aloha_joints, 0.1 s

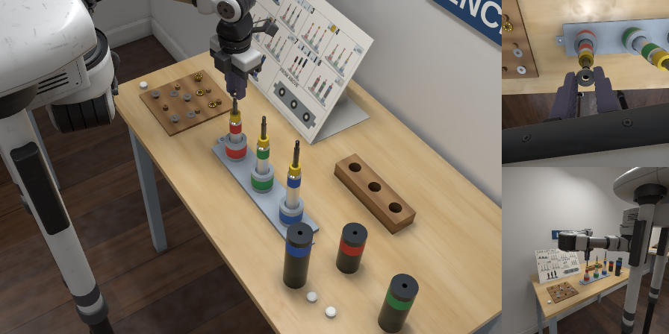R joints -74 91 82 134 84 95 111, 581 44 219, 0 0 -100, 16 -99 0, 21. Torso joints 666. Base. Camera 67 -784 1074, 37 55 -75, 83 -55 0
[-1.296, 1.596, 1.437, 2.338, 1.461, 1.650, 1.931, 0.19, 0.666, 0.000, 0.000, 0.000]

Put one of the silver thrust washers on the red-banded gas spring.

[-1.298, 1.590, 1.450, 2.344, 1.473, 1.644, 1.929, 0.00, 0.666, 0.000, 0.000, 0.000]
